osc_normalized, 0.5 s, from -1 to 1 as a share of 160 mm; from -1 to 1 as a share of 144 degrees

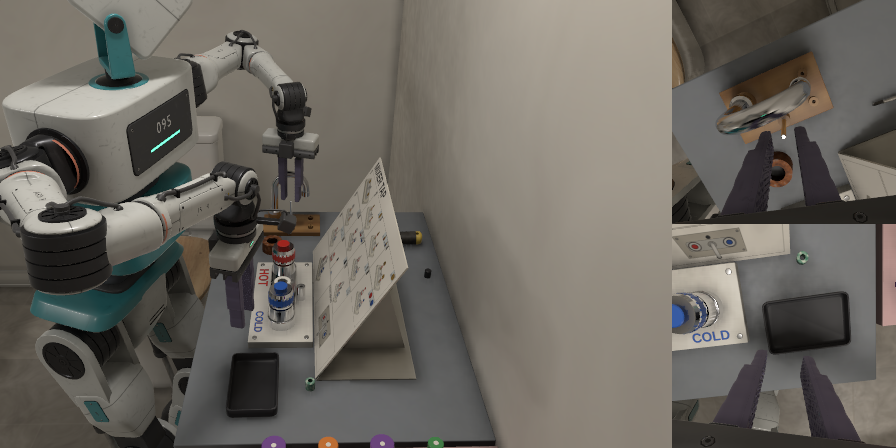R 351 -139 149, 0 0 -100, 7 -100 0, 37. L 260 345 114, -1 0 -100, 100 7 -1, 24. Base. Camera 723 -858 840, -23 81 -53, 96 29 3

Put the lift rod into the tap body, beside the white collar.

[0.000, 0.000, 0.000, 0.000, 0.000, 0.000, 0.42, 0.001, 0.002, -0.141, 0.000, 0.000, 0.000, 0.99, 0.000, 0.000, 0.000]
